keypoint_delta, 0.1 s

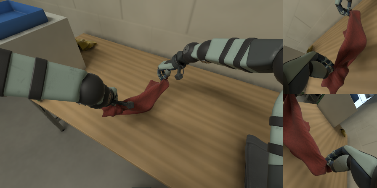R 108 439 481, 5 100 5, -79 1 61, 0, tips 10 45 100, 18 47 105, 4 51 106, -10 43 102. L -108 439 324, 0 100 1, 6 1 -100, 0, tips 11 -42 101, 17 -49 106, 1 -48 105, -11 -42 102. Base. Head 0 49. Camera 594, 0 75 66, 100 0 0

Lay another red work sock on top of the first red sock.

R500522500t507522486i498481490m500488494r500500500 L500522499500499501500499501t507475484i499524488m503512494r500500500
